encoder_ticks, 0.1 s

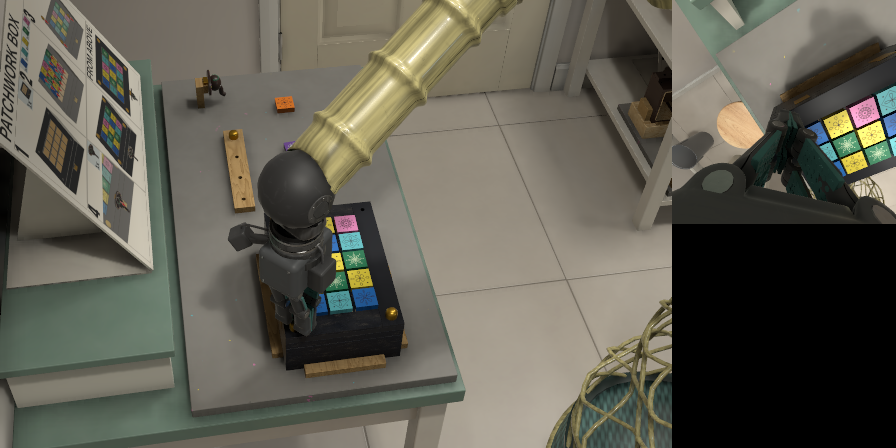R joints 132 -15 41 74 -24 -62 77, 744 269 920, 0 0 -100, -44 -90 0, 0. Torso joints 487. Camera 612 1012 1916, 8 -67 -74, -99 -15 3
3553,1876,2519,2893,1775,1343,2926,0,487

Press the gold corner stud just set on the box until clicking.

3554,1876,2519,2893,1775,1342,2925,0,487
